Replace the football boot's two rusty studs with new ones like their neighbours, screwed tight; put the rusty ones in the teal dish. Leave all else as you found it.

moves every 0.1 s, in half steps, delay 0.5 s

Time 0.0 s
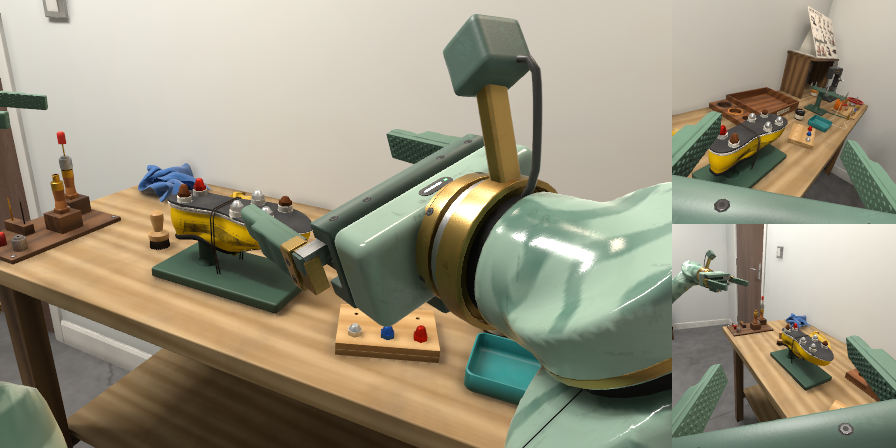C523 R497530332449507586580468550110e497586256 L399537420599507511511500401110e317578365

hold
B502504503
B508516509
B515530517
B521542524
B524548529
B524547528
L500498498 B520541524
B515530517
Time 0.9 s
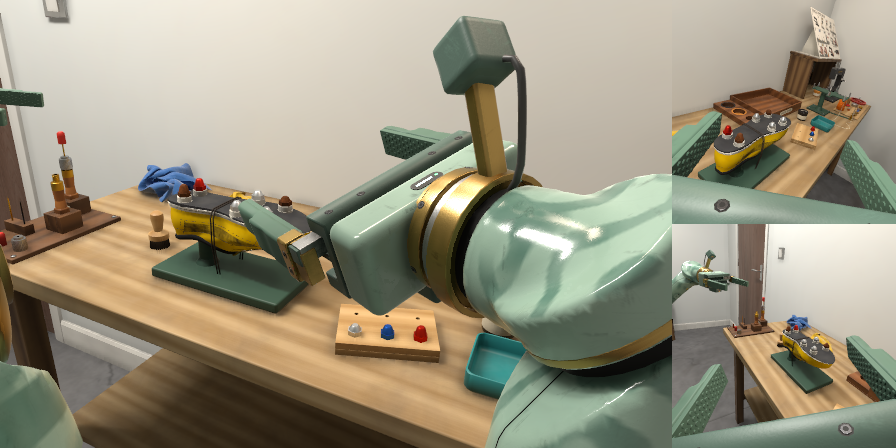C523 R492530343447507584579468553110e496586265 L391537428599507514514500401110e313578369

B507515509
hold
hold
hold
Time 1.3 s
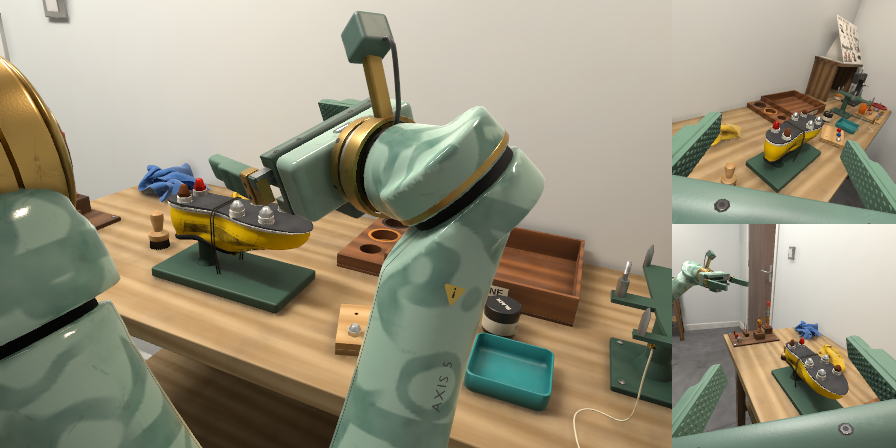C523 R482530369441507580575468558110e491586293 L375537446597507521521500402110e300578382

hold
hold
hold
R500498498
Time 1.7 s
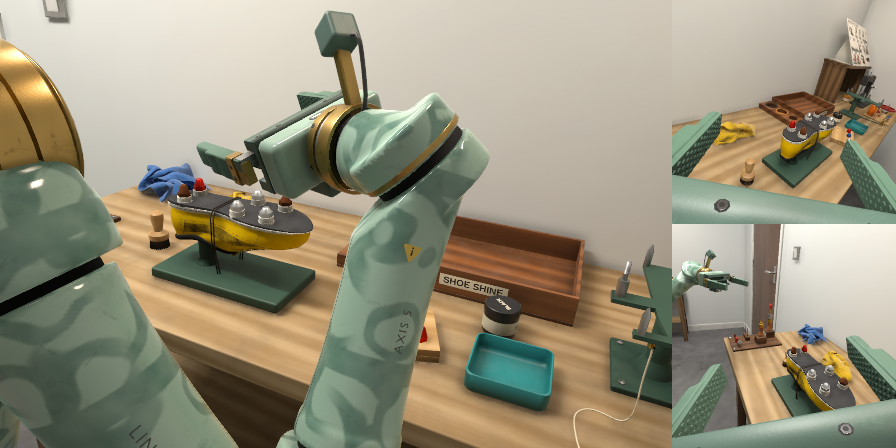C523 R480530373440507579574468559110e489586299 L372537448597507522522501403110e297578385

hold
hold
hold
R500492502493498509496
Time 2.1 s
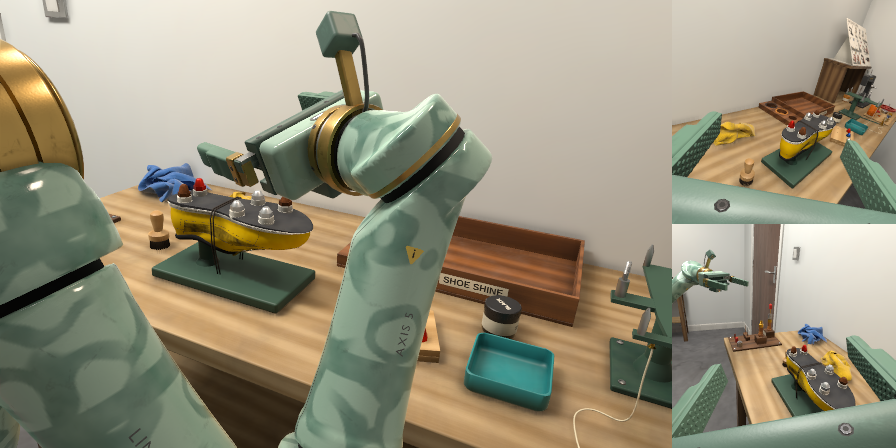C523 R479530373440507579574468559110e489586299 L371537449597507523523500403110e297578385

R498488506483496519484
R496488522467492537500
R495494538452490552483
R496504552434488561500e540476549
R496514558420488564484e540474555
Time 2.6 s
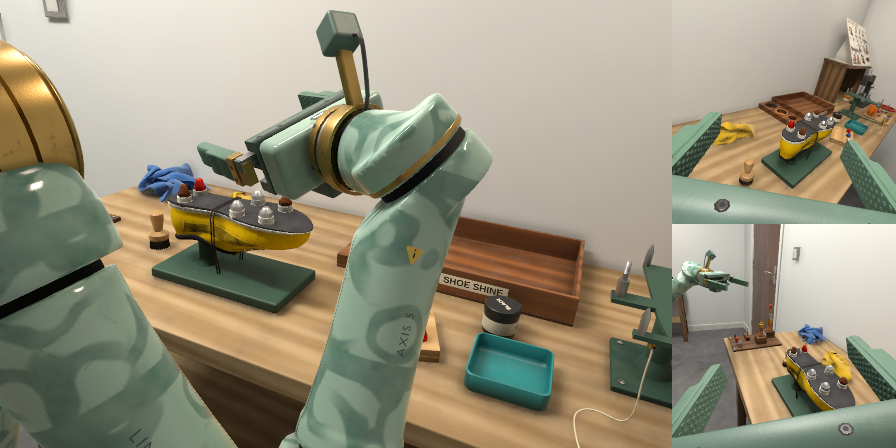C523 R479529373439507579574471560106e490586299 L371537449597507523523500403110e297578385

R494522561412492559500e542466555
R494526561405496551484e542460553
R496530558403500543500e542452553
R498532558398506536485e540448557
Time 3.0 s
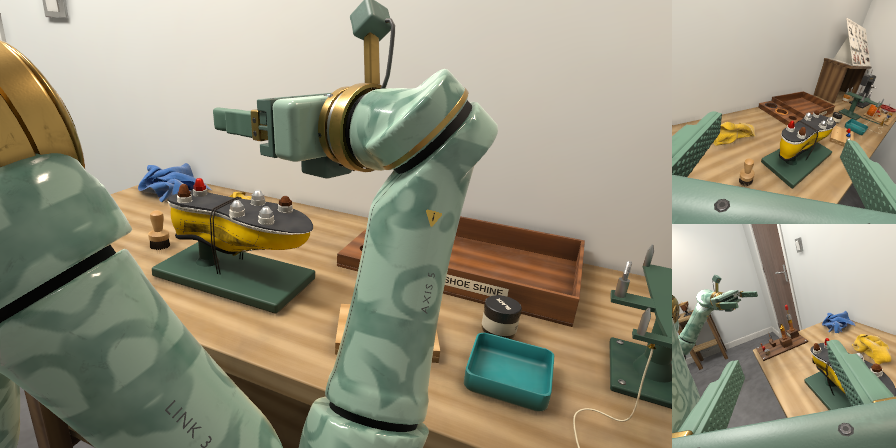C523 R479528381430511571571518568077e497582306 L371537449597507523523500403110e297578385

R498536556396514526500e537444561
R500536556397520516497e533440564
R502536554398530507500e527436564
R502538554400538501500
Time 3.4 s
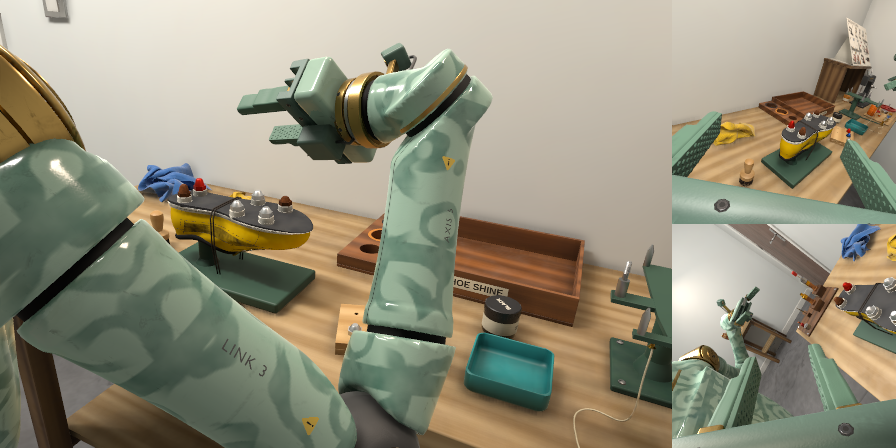C523 R478533393420525555549579535045e506574318 L371537449597507523523500403110e297578385

R504538554403548493500
R506536552409554485500
R508534552416562478500
R508534550424570474500
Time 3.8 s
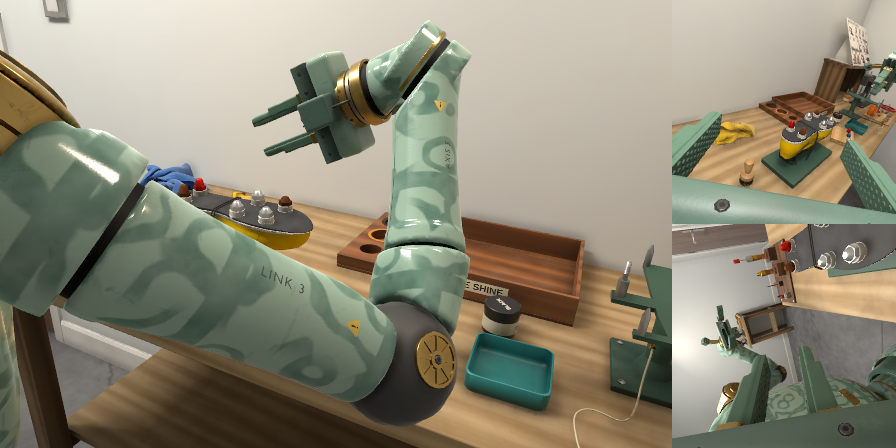C523 R478541405422550537537585463027e513561331 L371537449597507523523500403110e297578385

R510532549434578469500
R510532549441584466500e484434557
R510530547451588463500e484428551
R511528545459588459500e476426552
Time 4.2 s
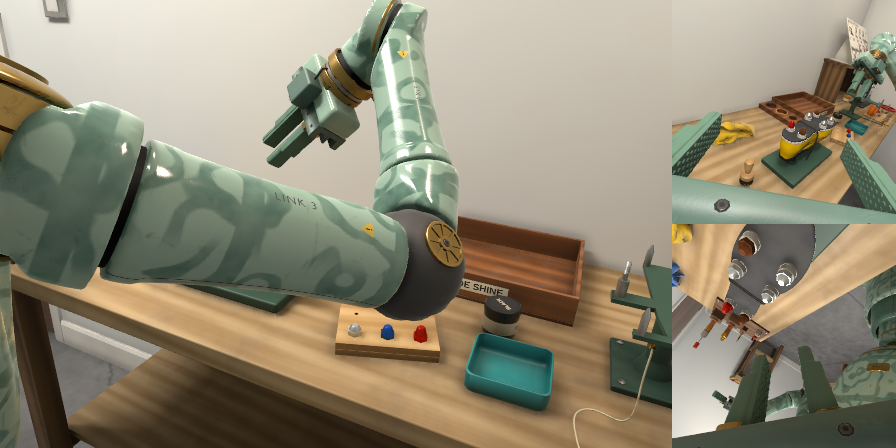C523 R479550418442579519511530405027e515547345 L371537449597507523523500403110e297578385

R511522539471582462500e471434548
R508518533481572465500e471446538
R506512522490552475500e476464530
R503506514495532484500e483480517
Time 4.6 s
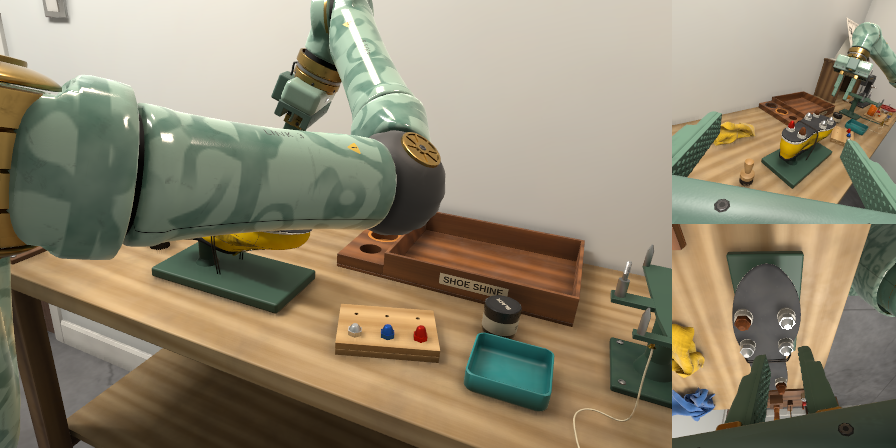C523 R481557428474596507454494411027e511533358 L371537449597507523523500403110e297578385

R502502506499514492500e492490507
hold
hold
hold
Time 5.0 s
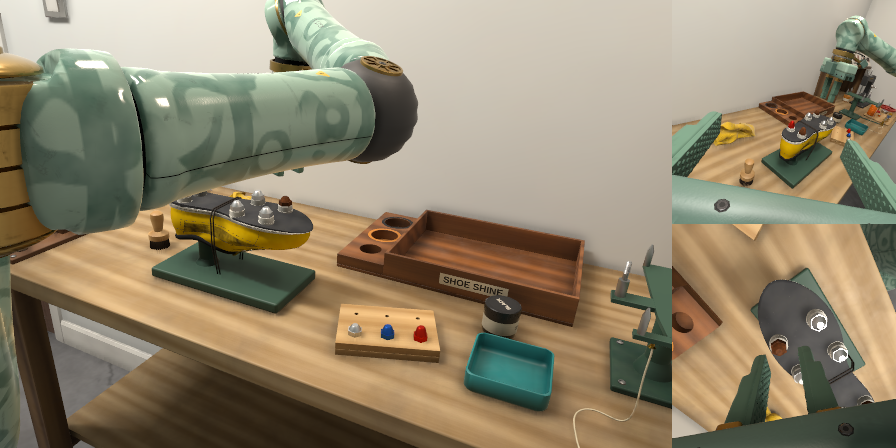C523 R483561435498600500419498442027e505522366 L371537449597507523523500403110e297578385

R496514504
R492528507500500502500
R491538509
R491540509
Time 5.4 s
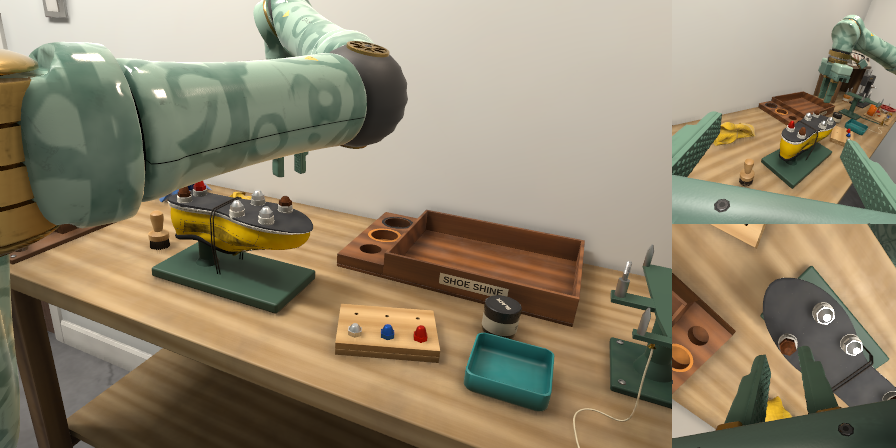C523 R483561435500600500417500445027e504520367 L371537449597507523523500403110e297578384

R492540505
R498534500
R500524498
R500514498
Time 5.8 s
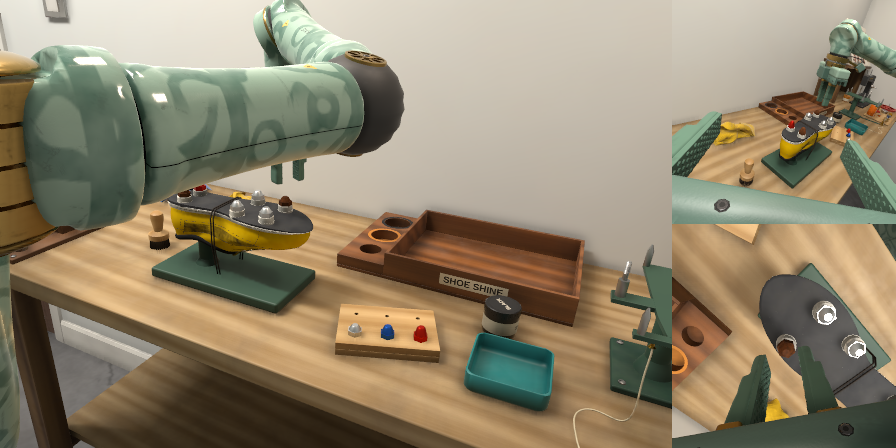C523 R481568437499600500417499445027e503524368 L371537449597507523523500403110e297578384

hold
hold
hold
hold
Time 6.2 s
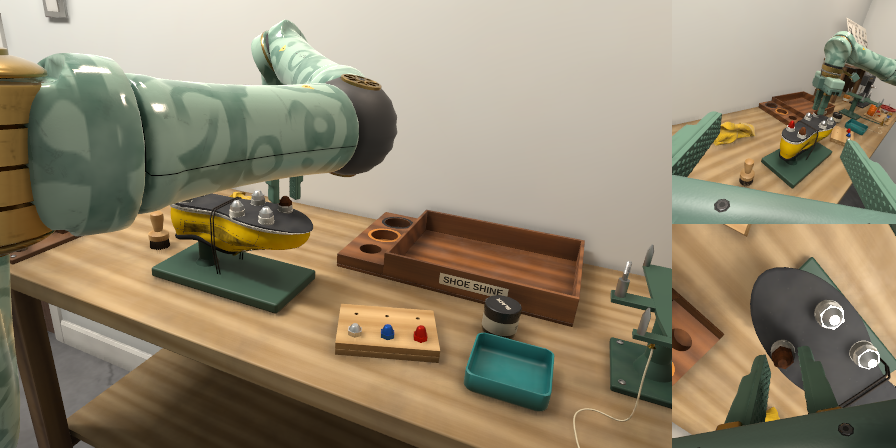C523 R481574437499600500417500445027e503528368 L371537449597507523523500403110e297578384

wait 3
R500498498500500500473
hold
R498498498
hold
R498498498500474500500
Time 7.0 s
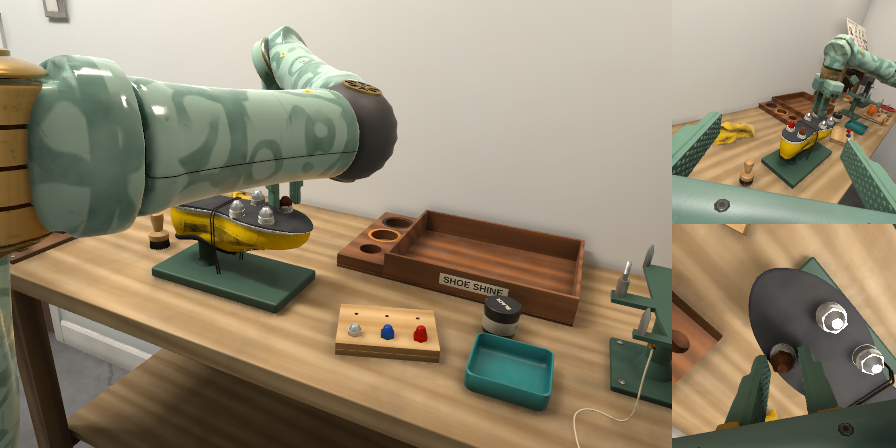C523 R481574437499600500417500445027e503529368 L371537449597507523523500403110e297578384

R498498498500428500500
R498498498500394498500
R498498498500382498500
R498498498498380498500
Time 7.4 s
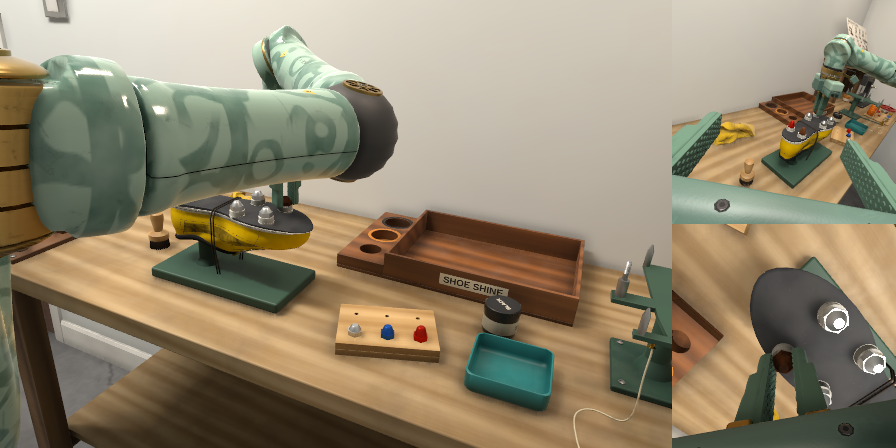C523 R481574437500600500417500445017e503529368 L371537449597507523523500403110e297578384

R498498498500380498500
R498496498500382498500
R498496498500382498500
R498496498500380498500
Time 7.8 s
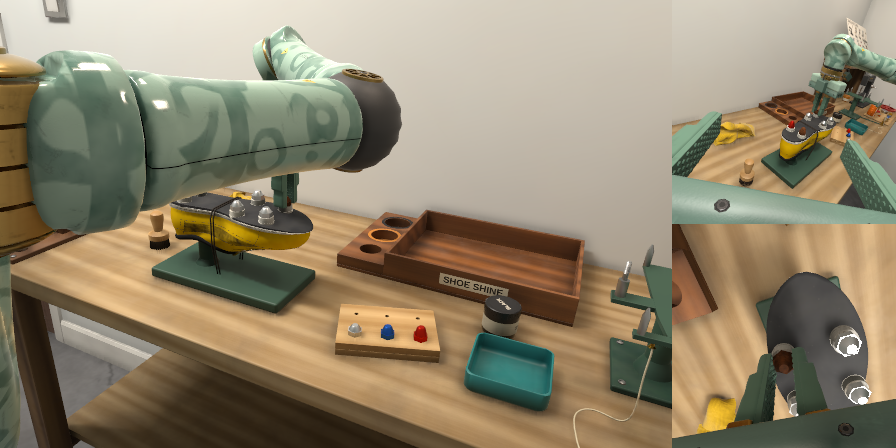C523 R481574437499600500468500405017e504525368 L372537449597507523523500403110e297578384

R498496498500380498500e500486500
R498496498502380498500
R498496498502380498500
R498496498500380498500
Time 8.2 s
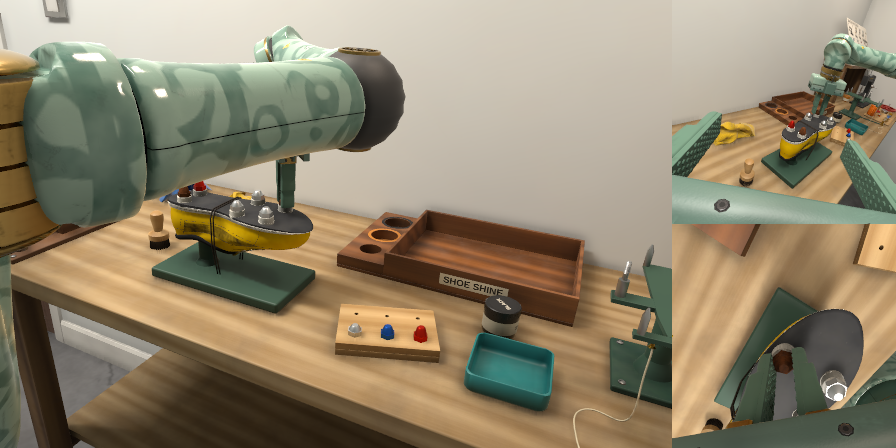C523 R481574437499600500551500414017e504520368 L372537449597507523523500403110e297578384

R498496498500382498500
R498496498500382498500
R498496498500382498500
R498496498500380498500
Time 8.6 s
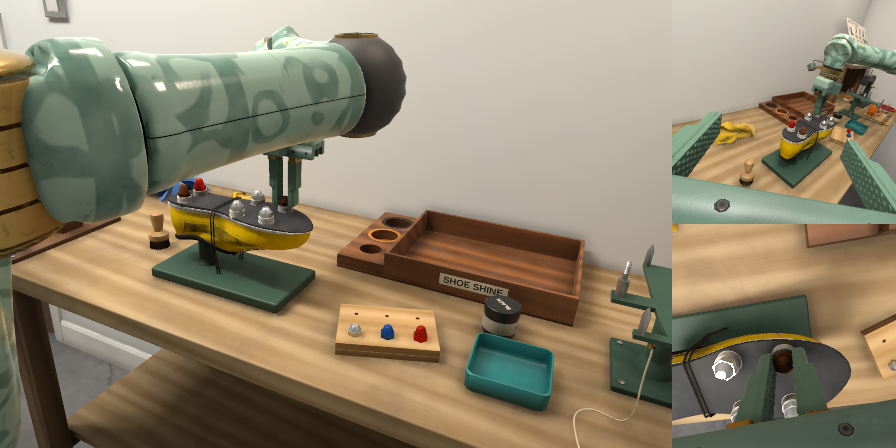C523 R481574437499600500599501483017e504517368 L372537449597507523523500403110e297578385

R498496498502380498500
R498496498502382498500
R498496498500382498500
R498496498500382498500
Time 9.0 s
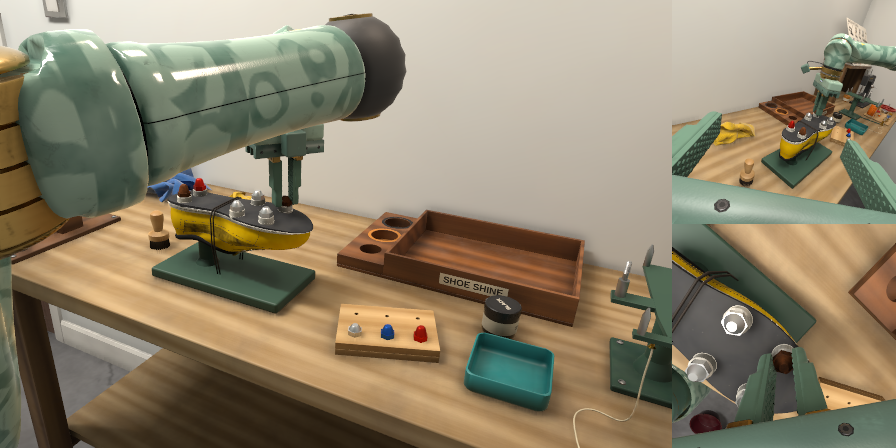C523 R481574437499600500570501572017e503513368 L372537449597507523523500403110e297578385

R498496498502382498500
R498496498502406498500
R498496498500452498500
hold
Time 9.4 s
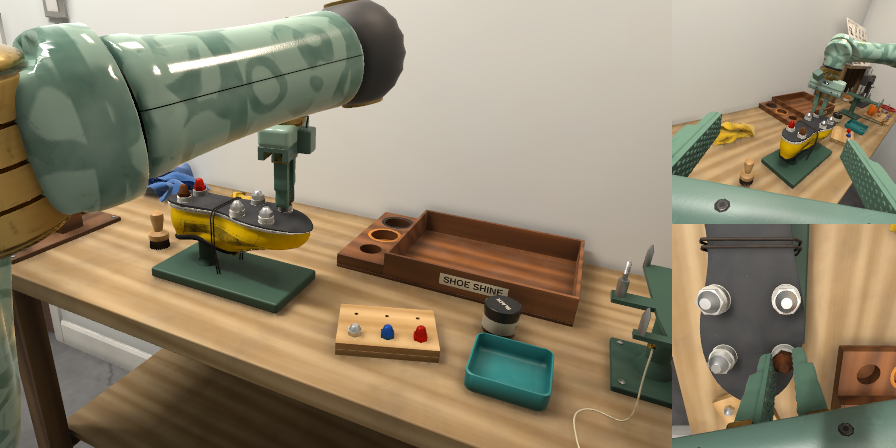C523 R481574437499600500501500600017e503510368 L372537449597507523523500403110e297578385

hold
R498496498500500500510
hold
hold
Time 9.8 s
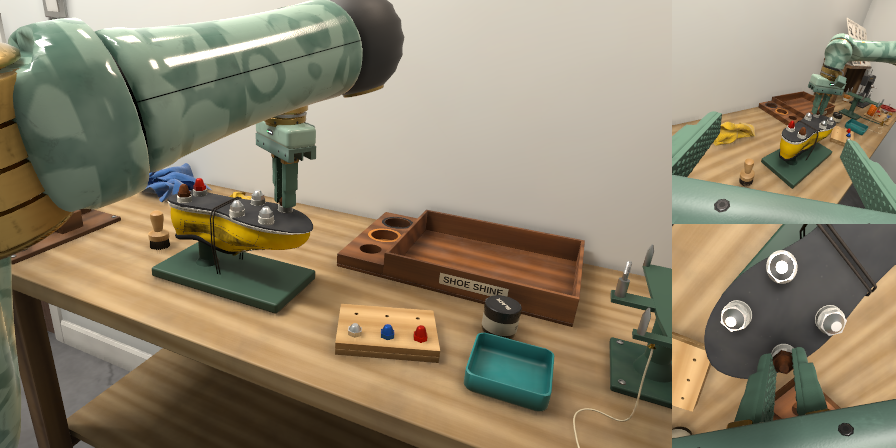C523 R481574437500600500441500581017e502508368 L372537449597507523523500403110e297578385

hold
R502500500500510500500
R500500500500550500500e504512498
R500500500502592502500
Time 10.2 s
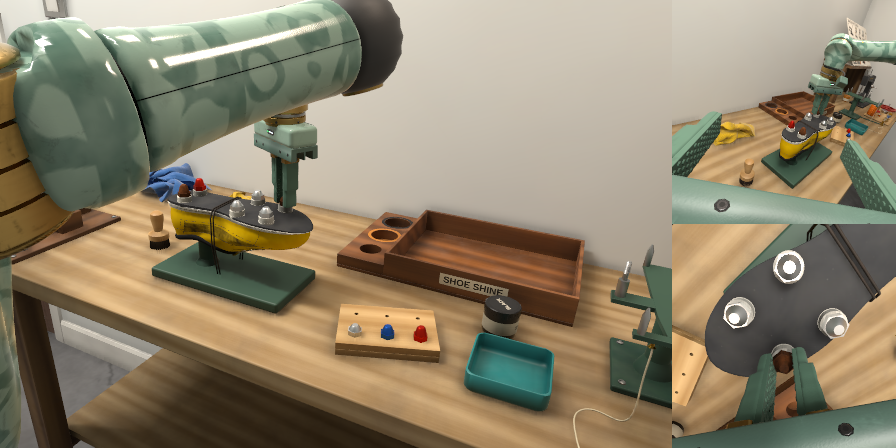C523 R481574437500600500441500580027e502508368 L371537449597507523523500403110e297578385

R500500498500614502500
R500498498500620502500
R500498500500620500500
R500498500500620500500
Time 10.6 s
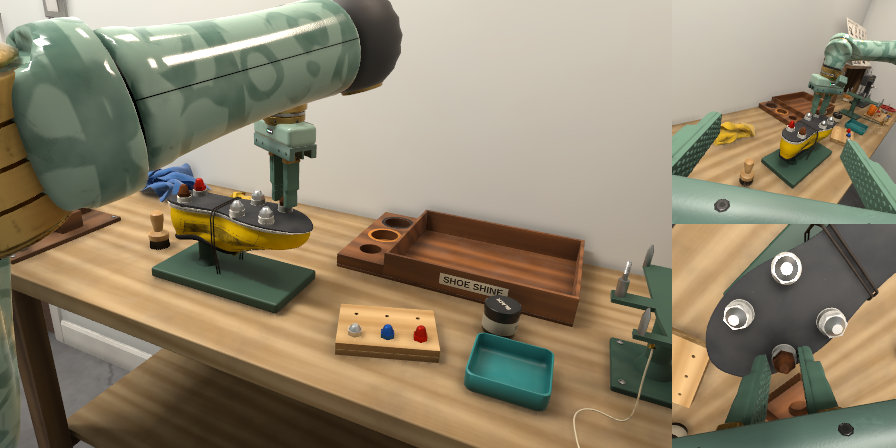C523 R481574437500600500461500592027e502509368 L371537449597507523523500403110e297578385

R500500500500618502500
R500500498500620502500
R500500498500620500500
R498498500500620500500e502520498
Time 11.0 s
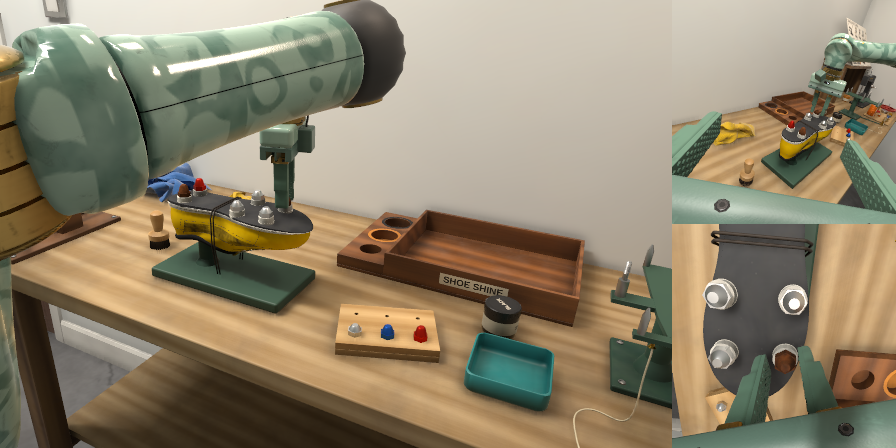C523 R481574437500600500545500589027e503511368 L371537449597507523523500403110e297578385

R498500500502618502500
R500500498500620502500
R502500498500620502500
R500498500500620500500
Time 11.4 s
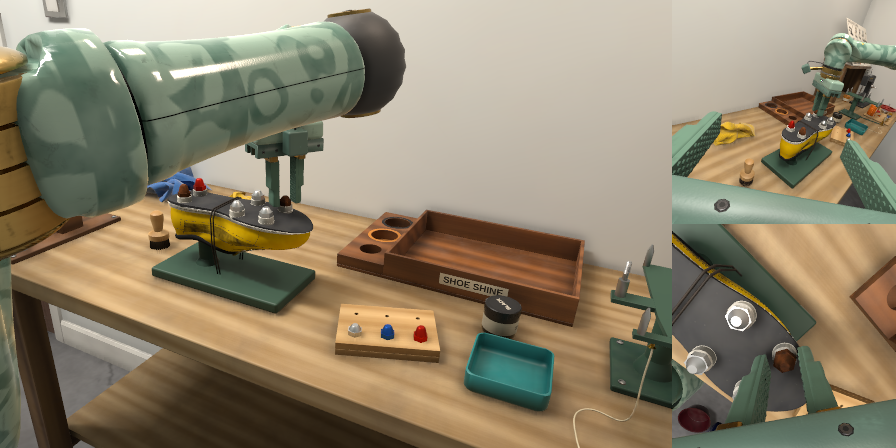C523 R481574437500600499597500522027e503514368 L371537449597507523523500403110e297578385

R500500498500618500500
R500500500500618500500
R500500500500620502500
R498500498500620502500
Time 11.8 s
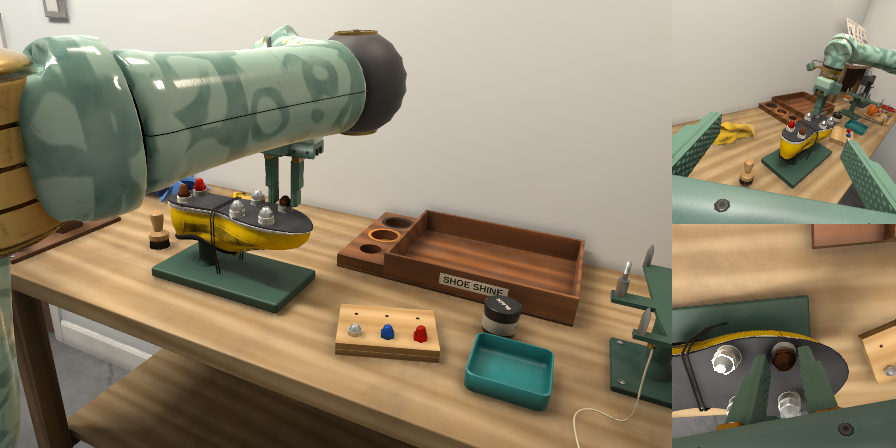C523 R481574437499600500586501449027e504518368 L371537449597507523523500403110e297578385

R500498498500620500500e498526500
R500498498500620500500
R500500500500620502500
R500500500500618502500
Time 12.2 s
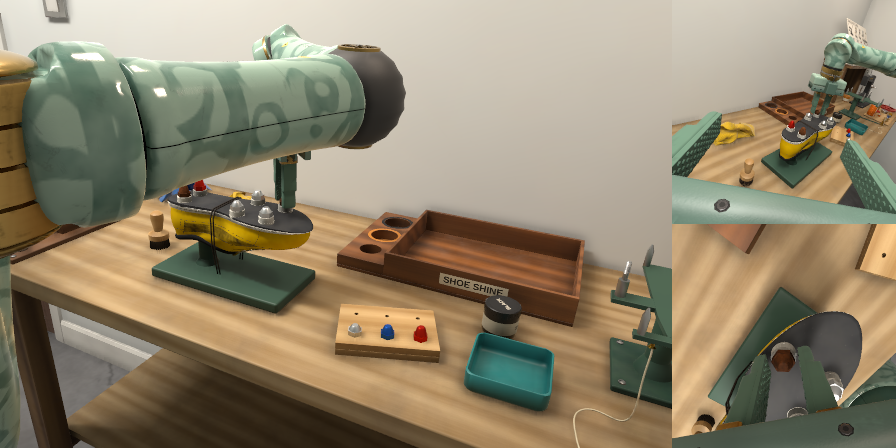C523 R481574437499600500516500401027e504522368 L371537449597507523523500403110e297578385

R500500500500618500500
R500498500500612500473
R500500498500572500500
R500500498500528500500
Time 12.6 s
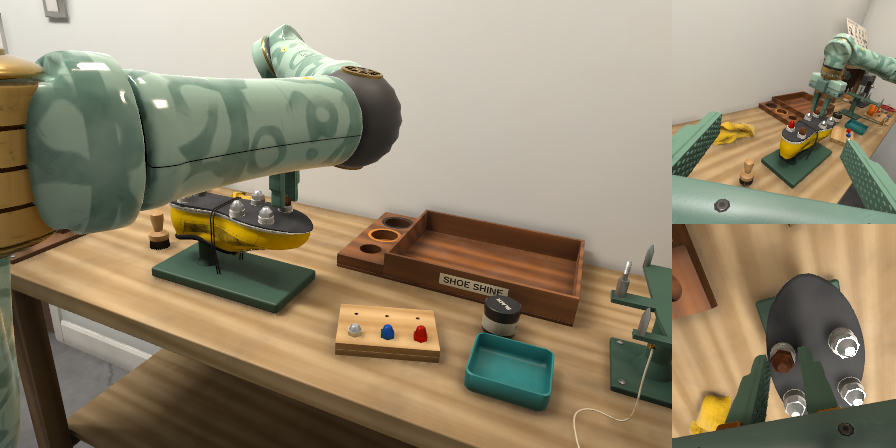C523 R481574437499600500435500424027e503527368 L371537449597507523523500403110e297578385

hold
R498500498500490500500
R498500498500450500500
R498500498500406500500
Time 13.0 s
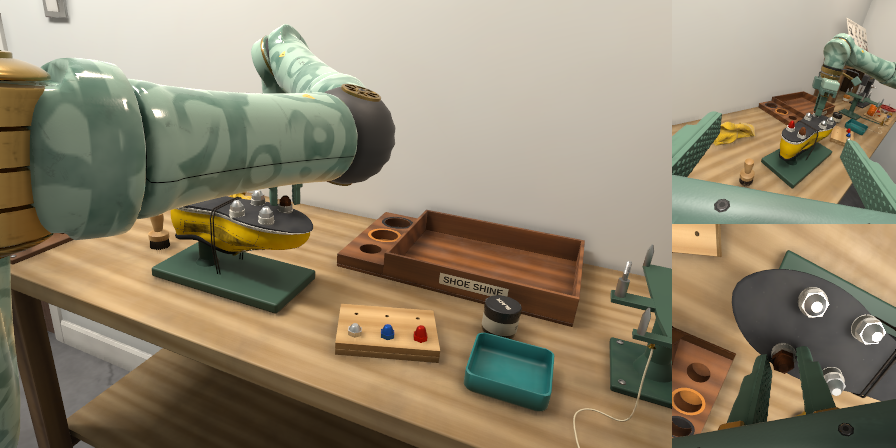C523 R481574437500600500401500488017e502530369 L371537449597507523523500403110e297578385

R498500498500384500500
R498500498500380498500
R498500498500380498500
R498500498500378498500e502482500
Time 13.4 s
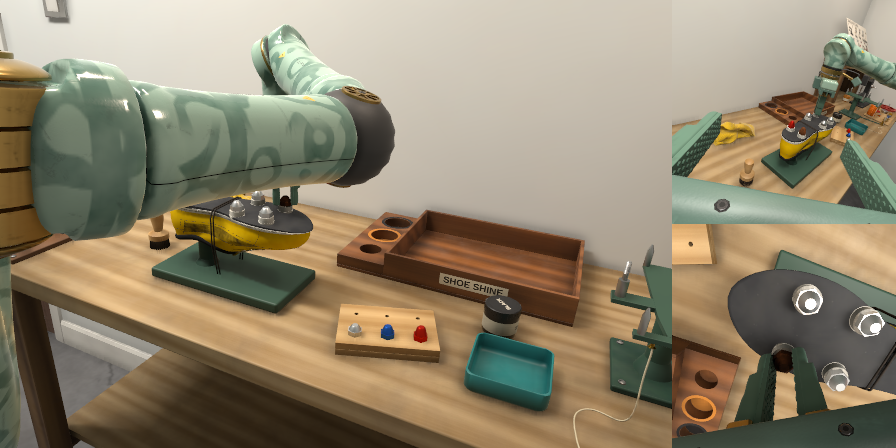C523 R481574437500600500403500476017e503530369 L372537449597507523523500403110e297578385

R498498498500378498500
R498498498500378498500
R498498498500378498500
R498498498500378498500
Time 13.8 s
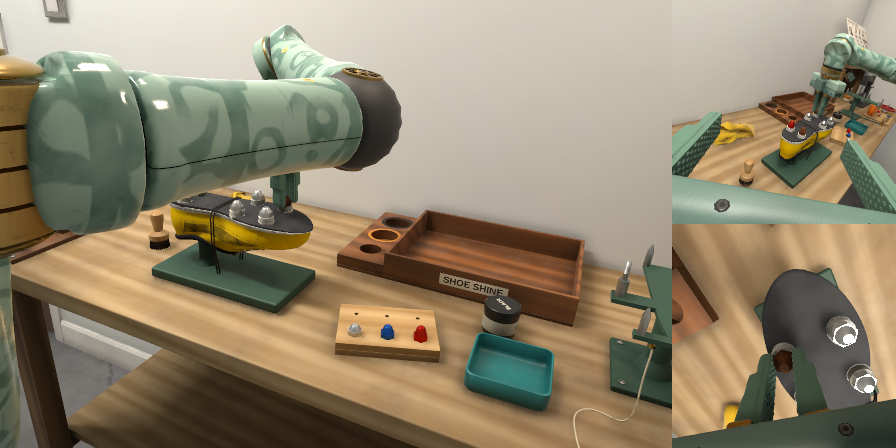C523 R481574437499600500463500407017e504525368 L372537449597507523523500403110e297578385

R498498498500380498500
R498498498500380498500
R498498498500378498500
R498498498500378498500
